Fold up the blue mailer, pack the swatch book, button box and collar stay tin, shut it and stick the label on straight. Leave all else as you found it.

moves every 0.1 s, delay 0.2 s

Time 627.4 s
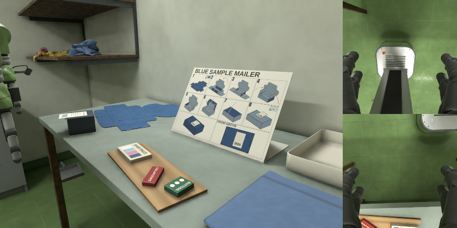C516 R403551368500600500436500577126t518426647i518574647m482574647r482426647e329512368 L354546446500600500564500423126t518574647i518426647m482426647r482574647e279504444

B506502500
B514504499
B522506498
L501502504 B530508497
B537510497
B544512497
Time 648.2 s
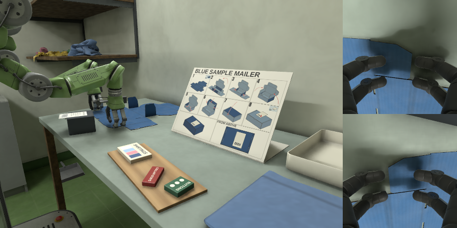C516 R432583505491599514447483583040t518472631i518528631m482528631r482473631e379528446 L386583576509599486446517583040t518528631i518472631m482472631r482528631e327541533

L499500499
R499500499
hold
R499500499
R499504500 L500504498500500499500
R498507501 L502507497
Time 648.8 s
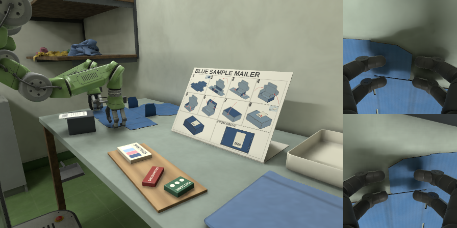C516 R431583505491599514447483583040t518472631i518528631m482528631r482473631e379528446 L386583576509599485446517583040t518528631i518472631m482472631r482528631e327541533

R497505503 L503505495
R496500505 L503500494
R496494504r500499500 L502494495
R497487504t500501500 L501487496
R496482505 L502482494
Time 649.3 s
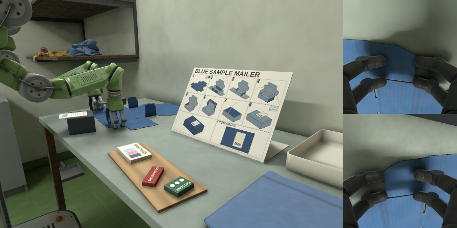C516 R430585507491599514447484583041t518470631i518528631m482528631r482471631e379528446 L387584574510599486447517583041t518530631i518472631m482472631r482529631e327542532

R495480507t500499500i500497499m500498499r500503499 L503480492t500498499i500506498m500506498r500493497
R493479510t500505499i500491497m500491497r500510497 L505480488t500493497i500513495m500512495r500486494
R491480514t500506498i500490496m500490496r500512496 L508481485
R489483517t500504499i500496498m500496498r500508497 L510483481t500497500i500503499m500503499r500492498
R487487520r500506499 L511488479t500502503i500496502m500496502r500498501
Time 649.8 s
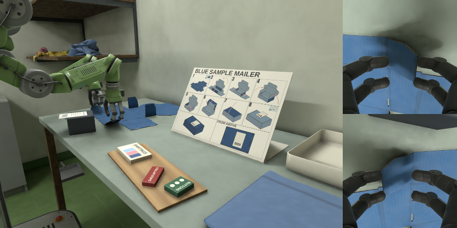C516 R428574510492599514447484583038t518468631i518523629m482523629r482469631e380525447 L389574571510599487446517583033t518529630i518480628m482479628r482528629e328539532

R487493521t500503500i500503501m500503501r500505500 L511493479t500502503i500489504m500490504r500507504
R487498522t500501502i500508503m500508503r500496502 L511498479
R488510520 L510510480r500506502
R490522516501500501500t500498504r500492504 L509522483t500501504
R492533513501500502500t500496505r500490505 L508533485497500500500r500508504
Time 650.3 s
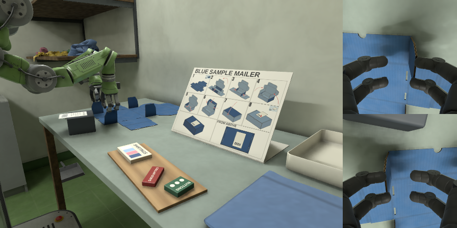C516 R422568520492599514447484583034t518474628i518524630m482524630r482478627e381521451 L395568561510599487447516583037t518527628i518474630m482474630r482523628e330535530

R494539512502500503500t500495505i500501500 L507540487496500499500i500499500r500511506
R496525512505500502500r500498501 L508525491496500497500t500501500r500505502
R494519506505500502500r500501499 L502518492496500497500r500500501
R495510501r500502500 L499509495t500500499r500498499
R496503499t500500501r500502500 L498502497r500497500
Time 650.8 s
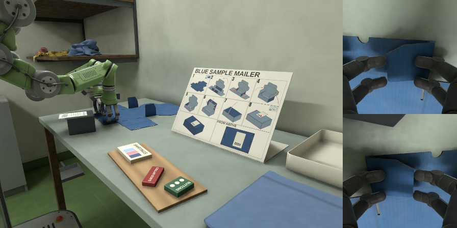C516 R418583527488598517447480582040t518471632i518528631m482528631r482470631e381526452 L400583555511598482447521582040t518528632i518472631m482473630r482531631e330544529

R499492498499500499500t500500501 L497491500501500501500
R504479495497500498500 L497478506503499502500
R515474489497500498500 L498474519503500502500
R526478485 L500479530
R538489493t500500499 L512489536
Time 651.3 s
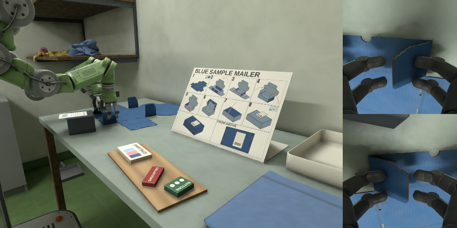C516 R419578525490598516446482582040t518472631i518528631m482528631r482472630e381525452 L399577556511598485447519582040t518528631i518472631m482473630r482528630e330543529

R545499502 L523499538
R545504495 L517504542
R541505482 L504505545
R536505470 L492505546
R532505464 L485504545
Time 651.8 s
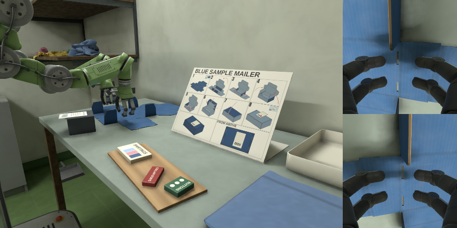C516 R441575522490598515447482583040t518472630i518528631m482528631r482472630e391522459 L405575578509598484447518583040t518528631i518472631m482473630r482528630e341537540

R532507464e514507494 L483506545
R531510467 L486510543
R526513476 L492513535
R520514484 L496513524
R510509491 L497509512
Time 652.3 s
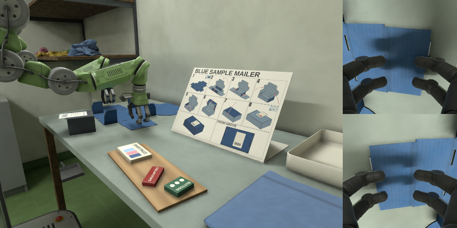C516 R460579505490598515447482583040t518472630i518528631m482528631r482472630e399524456 L398579602510598484447518583040t518528631i518472631m482473630r482528630e343535553

hold
hold
hold
R499504501 L500504497
R499508503 L502508495500499500500
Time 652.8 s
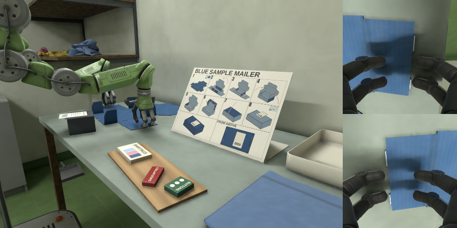C516 R464583502491598515446483583040t518472630i518528631m482528631r482472630e402525456 L397582607510598485447518583040t518528631i518472631m482473630r482528630e343534556

R497506505 L503506494
R496501505 L503500493
R496495503 L501494494
R496489503 L501489495t500498500r500499500
R496484504t500503500 L502484495
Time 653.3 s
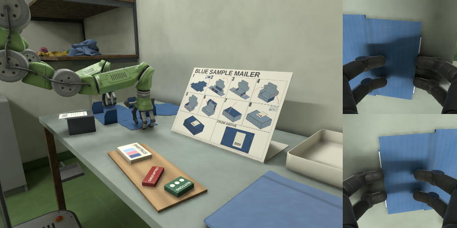C516 R463584504491599514447483583042t518470631i518528631m482528631r482471631e402526457 L398584605510598486446517582042t518530631i518472631m482473630r482530631e343535555

R495482506t500504499 L503482492t500496498r500497499
R494481510t500505499r500504499 L505481489t500494498
R492481512t500507498r500505499 L507482486r500495498
R490483515t500508498r500506498 L508484483t500492498
R489487518 L510487481r500494498
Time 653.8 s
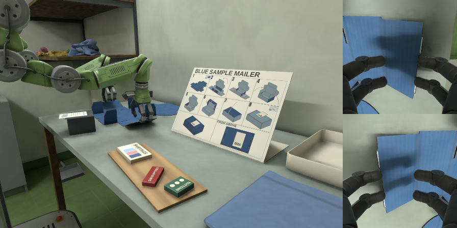C516 R462575506491599514447484583044t518468632i518528631m482528631r482469631e401523457 L399575602510599486446517583044t518532631i518472631m482473630r482531631e344533555

R488491520t500508498r500506499 L511491479t500492498
R487497520t500507499r500505500 L511496479r500496500
R489507517 L509506482t500496500r500498501
R492517513t500502502r500500503 L507516487499500500500t500499502r500501503
R495528507t500499503r500496504 L503527492r500503504
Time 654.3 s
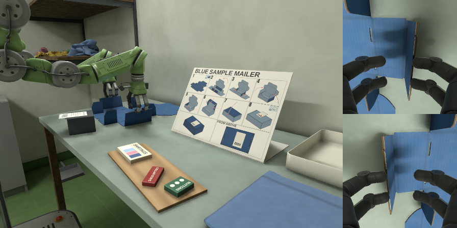C516 R456568515492599514446484583035t518476628i518528631m482528631r482477627e400519460 L405568594510599486446517583036t518524628i518472631m482473630r482524627e347531552

R498537501t500494506r500491507 L500536497t500505506r500508507
R500541500t500490507r500488508 L499542499t500510509r500513510
R503520503t500494503r500493503 L503522501t500506503r500505502
R497507501t500496501 L500508496t500504502r500502499
R492496502t500498501r500498500 L500495491t500502501
